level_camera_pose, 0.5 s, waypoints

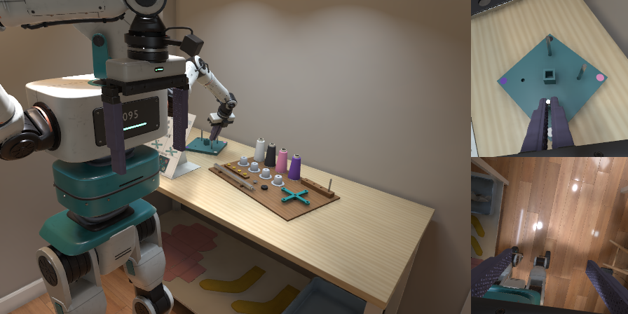R -134 244 567, 0 100 0, -58 0 -81, 128. L -79 619 1705, -29 87 39, 81 1 58, 7. Base. Camera 701, 2 39 92, 100 -6 0
R467561392500600500442500419128 L480655676471587539581501558007 B500500500

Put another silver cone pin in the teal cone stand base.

L480656675472588538581501558000
